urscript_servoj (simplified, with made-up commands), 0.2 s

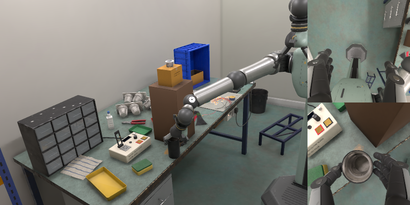R joints 90 12 135 18 40 68 54, 702 -530 93, -13 -50 -86, -89 44 -12, 72, tips 0 -45 145, 23 44 147, 0 45 147, -23 44 147. L joints 162 -16 -142 66 -65 90 -114, 485 -30 517, 0 0 -100, 0 -100 0, 126, tips 0 76 145, 23 -74 147, 0 -74 147, -23 -74 147. Torso joints 658. Camera 1613 308 870, -63 -67 -40, -69 71 -10
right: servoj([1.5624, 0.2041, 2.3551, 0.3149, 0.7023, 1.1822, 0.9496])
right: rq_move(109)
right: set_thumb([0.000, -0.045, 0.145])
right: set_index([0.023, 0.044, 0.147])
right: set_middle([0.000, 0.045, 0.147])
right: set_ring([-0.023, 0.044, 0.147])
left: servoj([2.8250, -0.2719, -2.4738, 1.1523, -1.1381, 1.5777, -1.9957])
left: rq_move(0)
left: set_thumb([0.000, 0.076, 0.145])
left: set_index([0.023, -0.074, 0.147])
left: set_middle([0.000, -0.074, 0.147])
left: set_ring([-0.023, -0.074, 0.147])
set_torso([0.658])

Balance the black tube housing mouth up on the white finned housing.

right: servoj([1.5580, 0.2065, 2.3607, 0.3097, 0.6903, 1.1842, 0.9403])
right: rq_move(158)
right: set_thumb([0.000, -0.037, 0.145])
right: set_index([0.023, 0.032, 0.147])
right: set_middle([0.000, 0.034, 0.147])
right: set_ring([-0.023, 0.032, 0.147])
